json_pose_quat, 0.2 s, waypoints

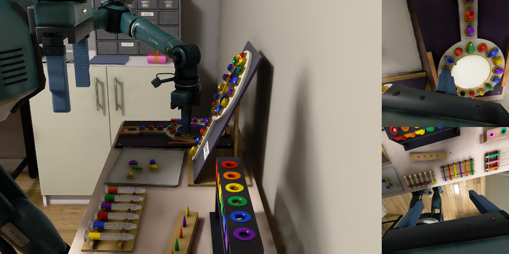R 301 -294 1122, 0 0 -100, 0 -100 0, 110. L 458 282 844, 0 1 -100, 39 92 1, 0. Base. Camera 458 -885 1290, 1 94 -35, 100 -1 1
{"right": {"position": [0.301, -0.294, 1.122], "rotation": [0.000, 1.000, 0.000, 0.000], "gripper": 0.110}, "left": {"position": [0.458, 0.282, 0.844], "rotation": [0.001, 0.197, 0.980, 0.003], "gripper": 0.000}, "base": [0.000, 0.000, 0.000]}

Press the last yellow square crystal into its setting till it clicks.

{"left": {"position": [0.456, 0.283, 0.837], "rotation": [-0.001, 0.193, 0.981, -0.002]}}
